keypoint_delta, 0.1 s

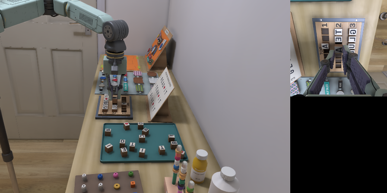R -91 429 873, 0 100 0, -100 0 -8, 18. Base. Camera 493, 3 44 90, 100 -6 0

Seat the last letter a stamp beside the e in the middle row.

R500512499493500500509500501 B500500500
